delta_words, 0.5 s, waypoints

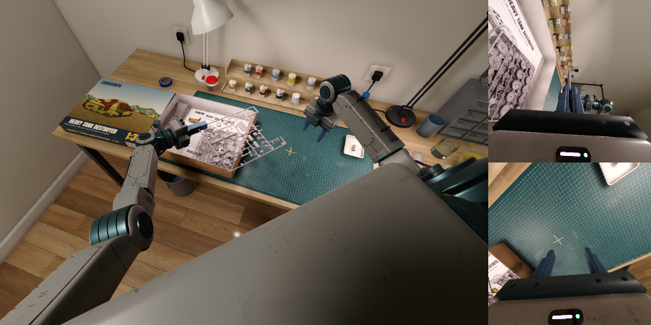R 256 670 550, -6 100 2, 67 5 -74, 58. L -152 655 573, 82 15 56, 16 -99 3, 4. Camera 828, 0 85 53, 100 0 0

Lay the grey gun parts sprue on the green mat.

R left 122 up 9 near 22 cw 8 tipleft 2 L right 0 tipaway 0 close 4
